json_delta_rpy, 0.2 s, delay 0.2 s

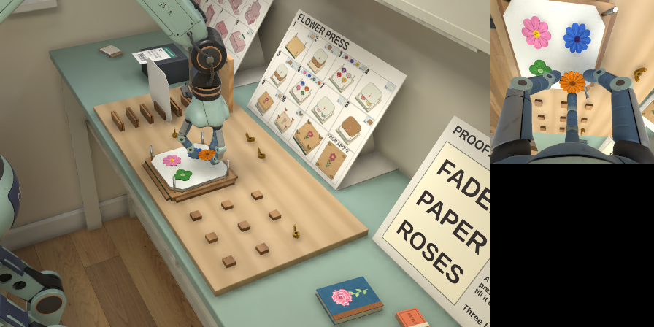R 486 -79 884, -1 0 -100, 96 -27 -1, 40, tips 0 -28 147, 25 14 146, -24 14 147. Base. Camera 161 -1090 1632, 31 75 -59, 93 -36 3

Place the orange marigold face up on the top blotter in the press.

{"arm": {"position": {"x": -1.0, "y": -0.9, "z": -11.9}, "grip": 0.18}}
